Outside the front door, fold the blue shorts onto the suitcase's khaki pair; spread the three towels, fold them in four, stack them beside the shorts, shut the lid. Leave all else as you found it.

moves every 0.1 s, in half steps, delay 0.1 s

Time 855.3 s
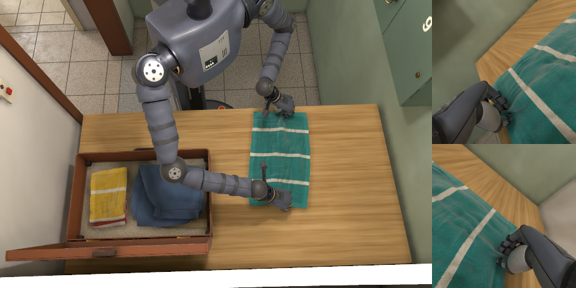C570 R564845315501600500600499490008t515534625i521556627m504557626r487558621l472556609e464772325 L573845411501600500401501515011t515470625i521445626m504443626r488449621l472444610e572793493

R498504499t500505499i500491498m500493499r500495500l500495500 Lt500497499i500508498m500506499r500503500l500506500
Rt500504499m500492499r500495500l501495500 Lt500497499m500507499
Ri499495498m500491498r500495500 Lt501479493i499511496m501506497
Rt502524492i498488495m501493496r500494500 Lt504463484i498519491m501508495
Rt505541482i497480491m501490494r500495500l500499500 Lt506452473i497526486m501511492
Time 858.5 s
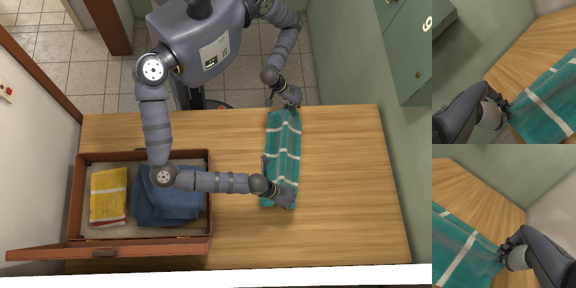C570 R563823314507600499599493485000t514538625i522552626m501553626r487547622l472549609e457764319 L578822409506600499403506524002t517464624i522447626m509447625r488453621l472451610e579789491

R498462496499504497500 L511464495
R501464496 L511464495498504499500
R499466497501504498500 L511464495e519492489
R499464497499504497500 L511464495499504497500
R499466497 L512466493
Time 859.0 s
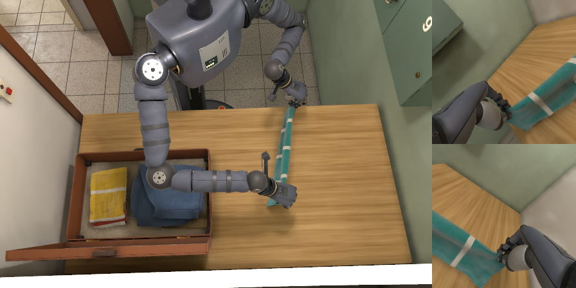C570 R563813313509600499598491482000t514538625i522552626m501553626r487547622l472549609e455761317 L581813408508600497404508528002t517464624i522447626m509447625r488453621l472451610e583787489

R501472496498502499500 L509472497499502497500
R501480498 L507480497
R500488500500502500500 L503488499
hold
hold
